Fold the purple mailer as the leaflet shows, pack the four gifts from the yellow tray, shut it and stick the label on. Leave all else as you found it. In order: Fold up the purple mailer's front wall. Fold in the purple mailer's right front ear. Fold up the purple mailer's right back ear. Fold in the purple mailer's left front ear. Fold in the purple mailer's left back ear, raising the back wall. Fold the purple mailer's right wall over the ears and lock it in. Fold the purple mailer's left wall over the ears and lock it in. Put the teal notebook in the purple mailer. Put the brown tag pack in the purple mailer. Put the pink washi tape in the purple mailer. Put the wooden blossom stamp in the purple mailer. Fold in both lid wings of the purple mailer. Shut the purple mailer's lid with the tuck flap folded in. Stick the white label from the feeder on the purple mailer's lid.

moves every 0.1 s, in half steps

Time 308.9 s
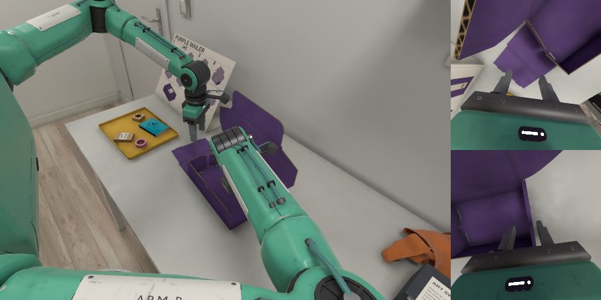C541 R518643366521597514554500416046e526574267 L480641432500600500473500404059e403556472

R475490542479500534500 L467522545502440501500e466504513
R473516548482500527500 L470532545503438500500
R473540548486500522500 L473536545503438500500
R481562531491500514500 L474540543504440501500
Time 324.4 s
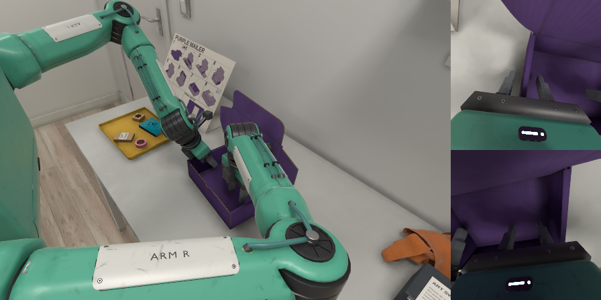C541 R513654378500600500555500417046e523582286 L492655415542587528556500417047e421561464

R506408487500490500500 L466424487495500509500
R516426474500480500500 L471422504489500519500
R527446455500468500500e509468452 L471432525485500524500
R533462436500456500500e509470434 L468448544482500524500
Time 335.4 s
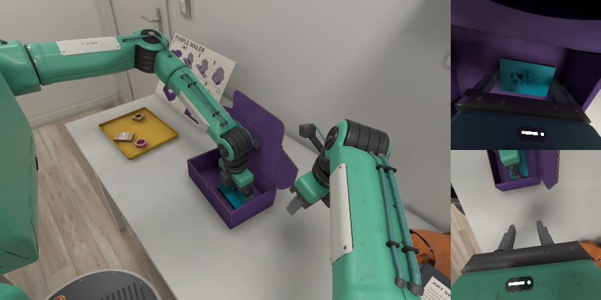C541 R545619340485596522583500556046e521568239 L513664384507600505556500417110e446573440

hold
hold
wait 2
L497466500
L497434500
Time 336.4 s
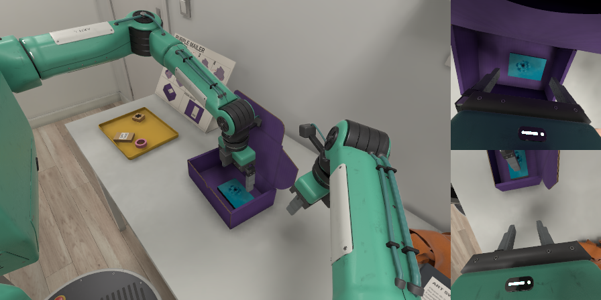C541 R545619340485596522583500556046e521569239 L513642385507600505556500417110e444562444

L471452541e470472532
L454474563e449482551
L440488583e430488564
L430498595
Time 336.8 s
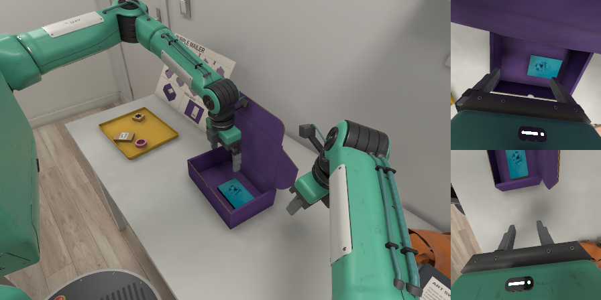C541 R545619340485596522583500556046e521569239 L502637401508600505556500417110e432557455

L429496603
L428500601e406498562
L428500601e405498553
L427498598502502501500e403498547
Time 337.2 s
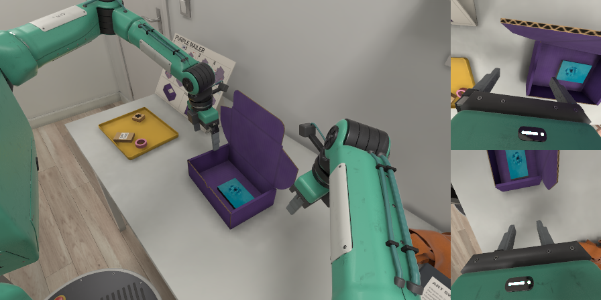C541 R544619340485596522583500556046e521569239 L487637423508600505556500417110e410556469

L420498592502504501500
L412498583500508500500
L399498570500514500500
L390498556500520500500e378506520
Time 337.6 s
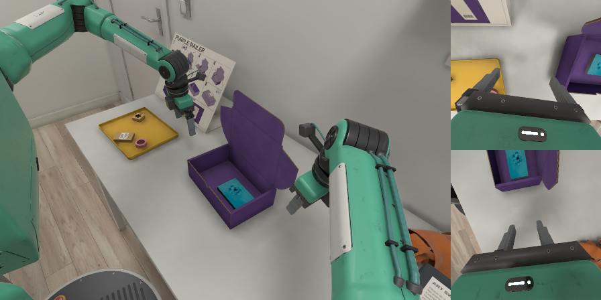C541 R544619341485596522583500556046e521569239 L466637441508600504548500412110e384557478

L384498538502524501500e373506514
L382498529502528501500e371514504
L381498523500530500500e367516493
L380498522500530500500e358524482
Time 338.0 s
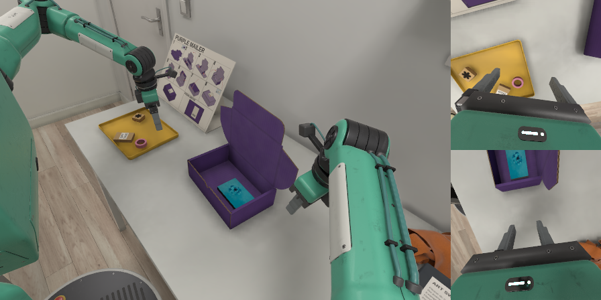C541 R544619341485596522583500556046e521569239 L440637448509600503528500404110e353560478

L378498520499530502500
L380500522500530503500
L388500521502528501500
L399504517502524501500e386536440
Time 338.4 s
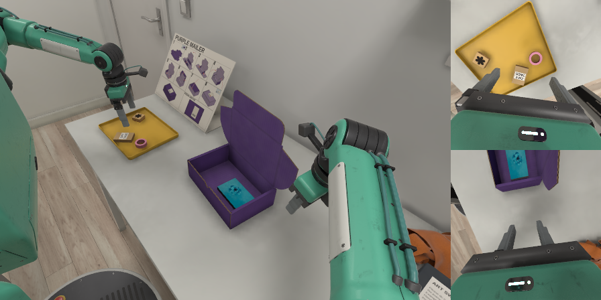C541 R544619341485596522583500556046e521568240 L414637453509600501506500400110e321567469

L427522512500518500500e422528453
L457540508500512500500e461512475
L479554503e495498496
L493556499e514494509
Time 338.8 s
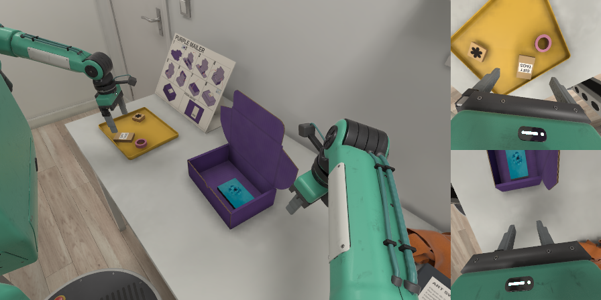C541 R544619341485596522583500556046e521569240 L406647454509600500499500400110e310571461

L498534499e514498509
hold
hold
L500496497
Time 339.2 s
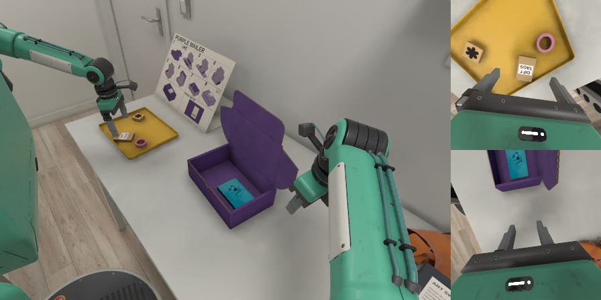C541 R544619341486596522583500556046e521569240 L405650454509600500499500400110e311571462

hold
hold
L500498497
L501498496
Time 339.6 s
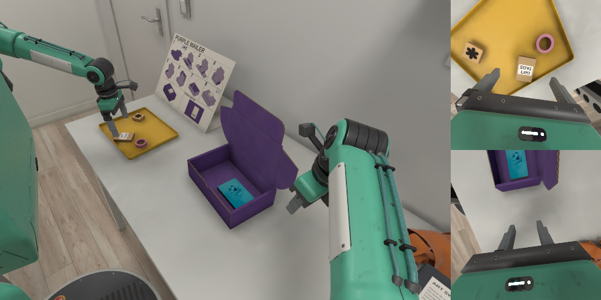C541 R544619341485596522583500556046e521569240 L406650454509600500499500400110e311571462

L501498496
hold
hold
L498510499500500500460
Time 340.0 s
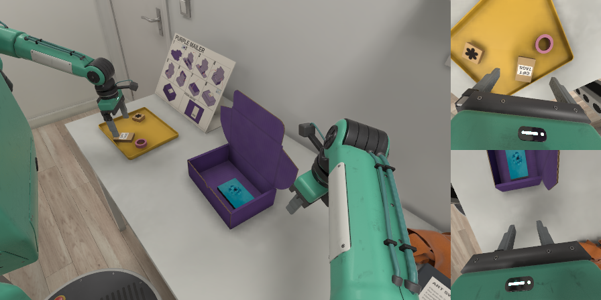C541 R544619341485596522583500556046e521569240 L406650454509600500499500400110e311571463

L496522499500500500460
L496526499500500500460
L497526500
L497526500
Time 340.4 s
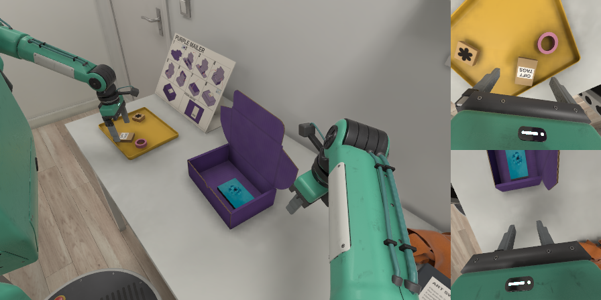C541 R544619341485596522583500556046e521569240 L406657454509600500499500400110e313570464

L498530499
L498532499500500500460
L498530499500500500475
L498518496
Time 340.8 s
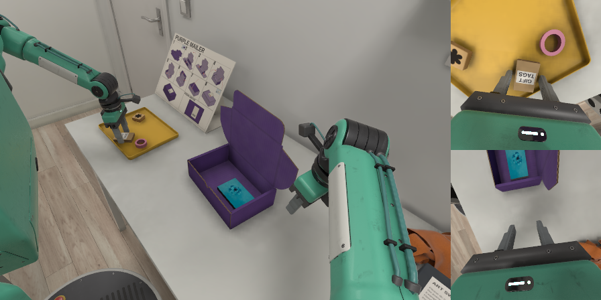C541 R544619341485596522583500556046e521569240 L406664454509600500499500400059e317569466

hold
hold
hold
hold
L500498500500500500497
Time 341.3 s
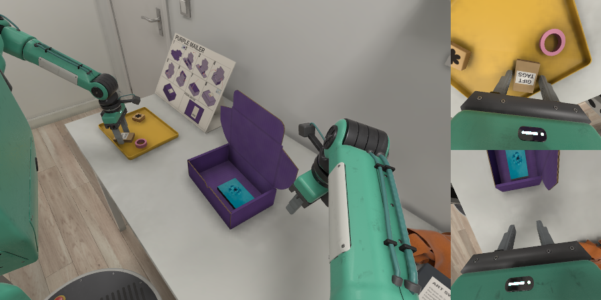C541 R544619341486596522583500556046e521569240 L406664454509600500499500400059e317569466

hold
L498498499500500500497
hold
L498498499500500500497
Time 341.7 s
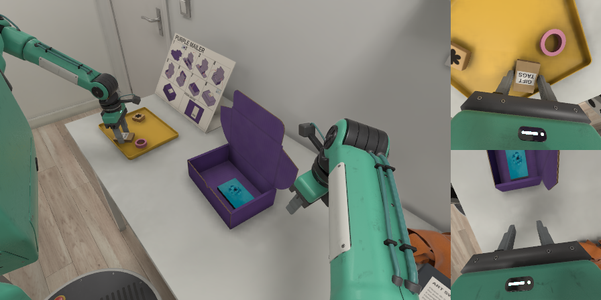C541 R544619341485596522583500556046e521569240 L406664454509600500499500400053e317569466

hold
L498498499500500500497
hold
L500498497503500500497
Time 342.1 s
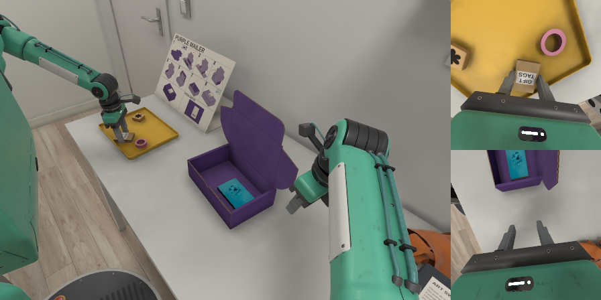C541 R544619341485596522583500556046e521569240 L405664454509600499499499400047e317569466

hold
L498498499500500500500
L498498499
hold
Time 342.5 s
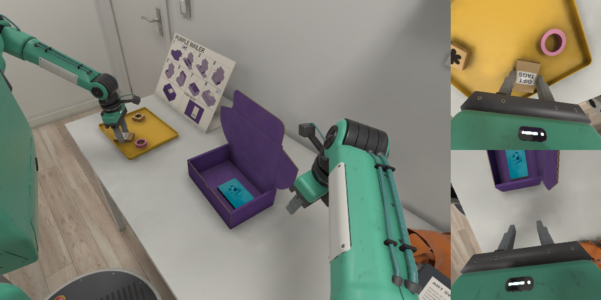C541 R544619341485596522583500556046e521569240 L406664454509600500499500400046e317569466

hold
L500478497500500500497
L498454499500500500496
L498430499500500500508
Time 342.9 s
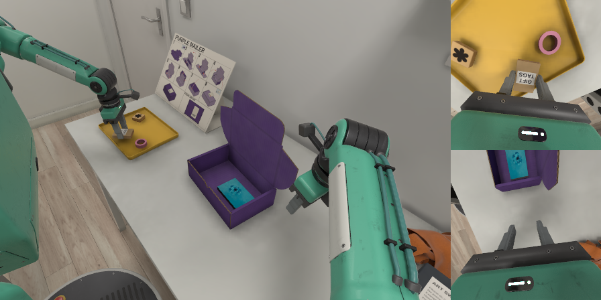C541 R544619341485596522583500556046e521569240 L406657454509600500499500400045e314569465

L501414498
L512412495500498500500
L531420492500492500500
L561446483500484500500
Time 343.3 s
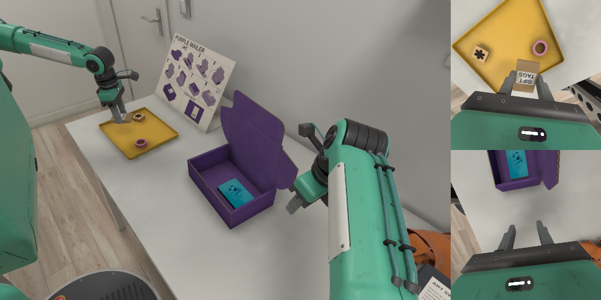C541 R544619340486596522583500556046e521569240 L411639453509600500504500400045e312570463

L589472478500478500500
L609488477502474501500
L620496473500472500500
L622498470500470500500
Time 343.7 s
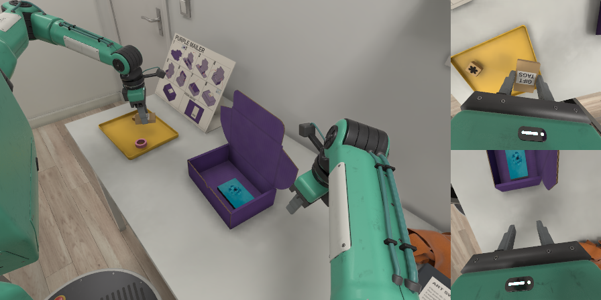C541 R544619341485597522583500556046e521569240 L436637448508600502524500403045e341564476

L622498470500470500500
L622498470500470497500e650484511
L621500468500470497500e645484499
Re502496507 L619498464501472498500
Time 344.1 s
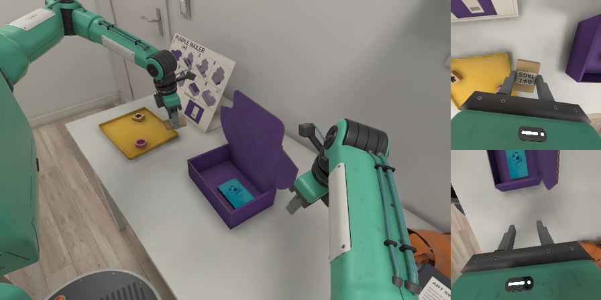C541 R544619341486597522583500556046e521569240 L463637441507600504545500411045e373561479

L618498456501476498500
L611498442501484498500
L603498430500490500500
L598498421498494499500
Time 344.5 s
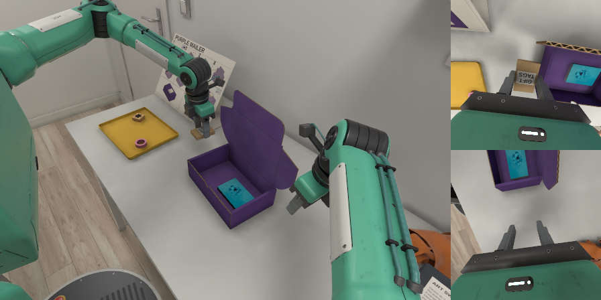C541 R544619340485596522583500556046e521568239 L488637427506600505555501417045e403560473

L591498417500498497500
L576498425e594502448
L560502441
L537518463
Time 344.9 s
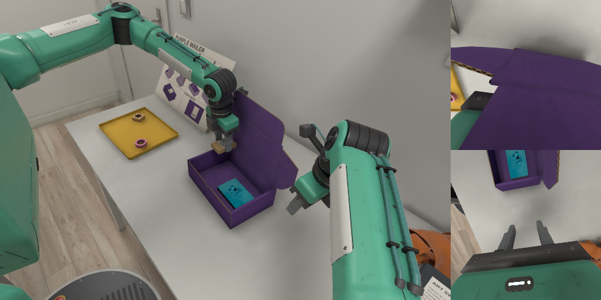C541 R545619340485596522583500556046e521569239 L504638412507600505556500417045e424561462

L514532483
L503522497
hold
hold
hold
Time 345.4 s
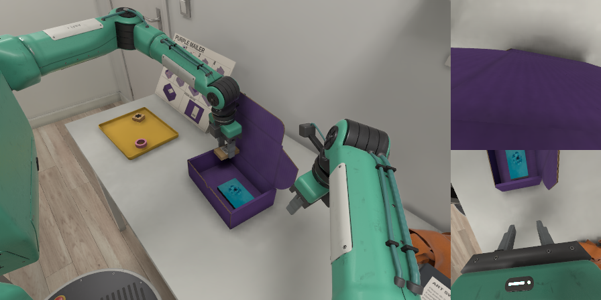C541 R544619340485596522583500556046e521569239 L505642411507600505556500417045e427564460

hold
L497500500
L496500502
L493500502
hold
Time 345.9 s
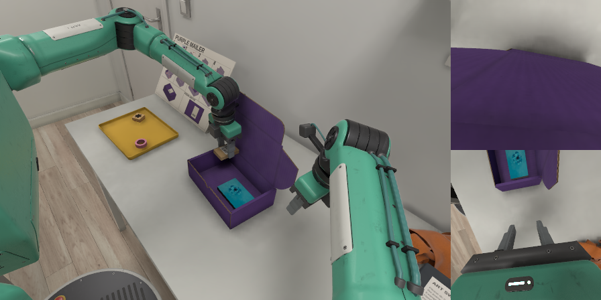C541 R545619340485596522583500556046e521569239 L505642411507600505556500417045e426564460

hold
hold
L500524500
L500552500
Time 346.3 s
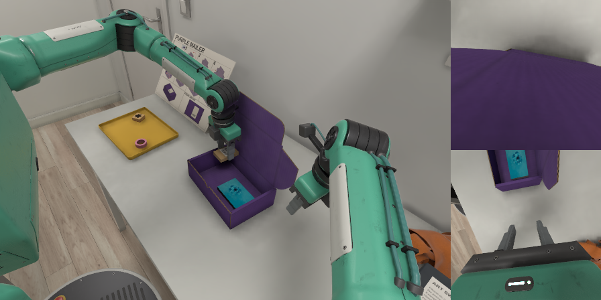C541 R544619340485596522583500556046e521569239 L505646411507600505556500417045e427565460

L500564500e515530489
Re502500507 L500564500
L498552499
L496540499
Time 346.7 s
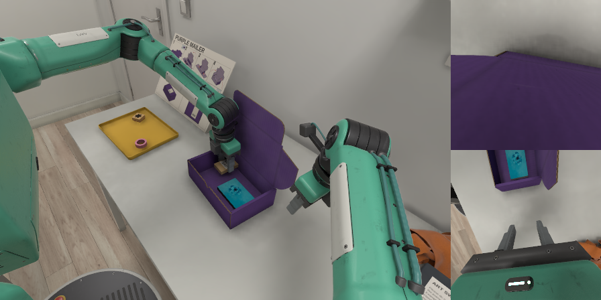C541 R544619340485596522583500556046e521568239 L505660411507600505556500417045e429571458

L496534502
L499526502
L497514500
hold
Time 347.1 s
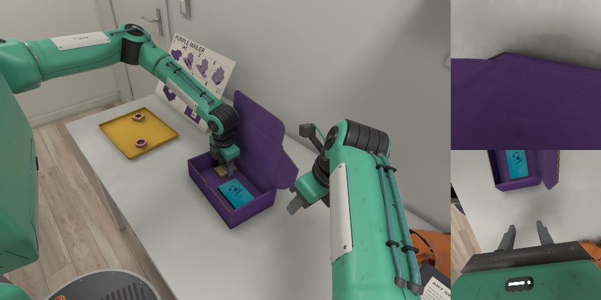C541 R544619340485596522583500556046e521568239 L505664411508600505556500417045e429574457

hold
hold
L497502500500500500511
hold
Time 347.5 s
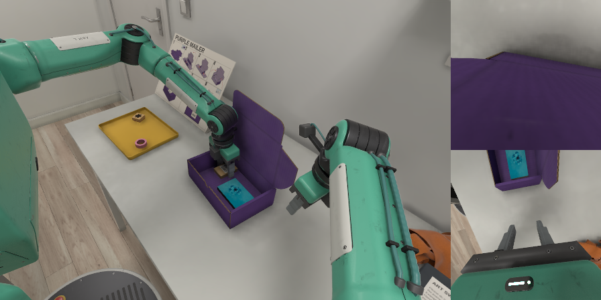C541 R544619340485596522583500556046e521568239 L505664411507600505556500417056e429575457

hold
hold
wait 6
L500496500
hold
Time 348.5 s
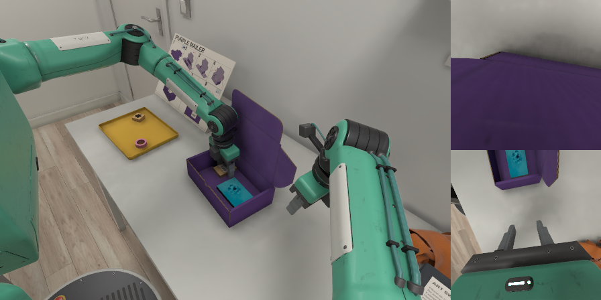C541 R544619340485596522583500556046e521568239 L505664411507600505556500417056e429575457

L497498500
hold
L497494500
L497468500
L497440500
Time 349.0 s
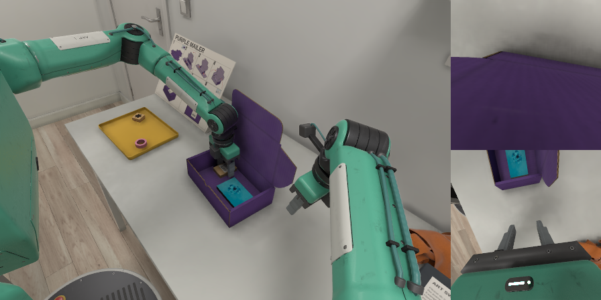C541 R545619340485596522583500556046e521568239 L505662411507600505556500417056e429573458

L499422502
L497418500
L493420505
L485428511e481458513
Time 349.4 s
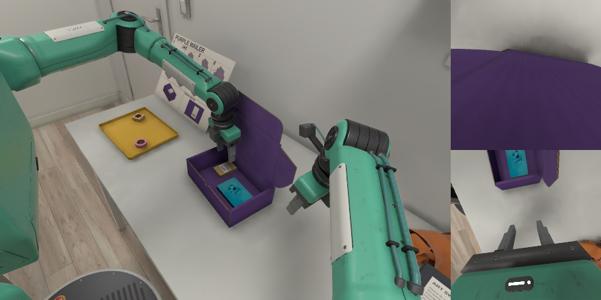C541 R544619340485596522583500556046e521568239 L505644411508600505556500417056e426565460

L467450530
L449470548
L429488568
L416496578
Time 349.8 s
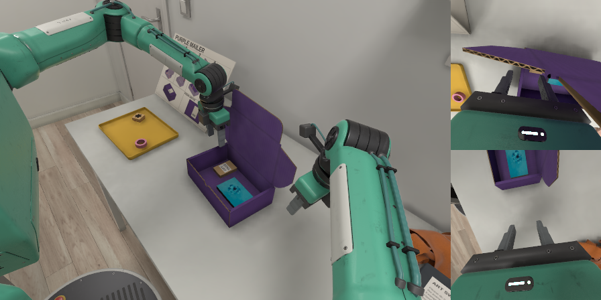C541 R545619340485596522583500556046e521569239 L495637421508600505556500417056e413561468

L407500579500502500500e397494544
L404500573500506500500
L397498560500514500500
L389498548500520503500
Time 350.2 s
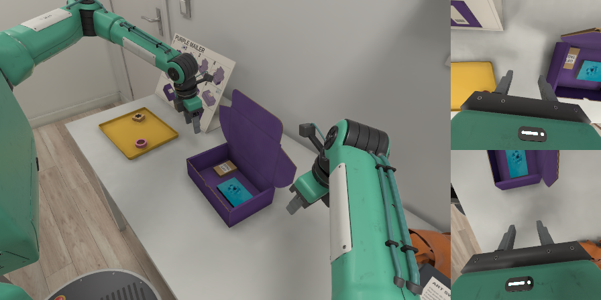C541 R544619340485596522583500556046e521569239 L473637438509600504551499414056e388560477

L385498531502526501500
L382500519500530500500
L380498512500534500500e372506500
L380498509500536500500e374506488
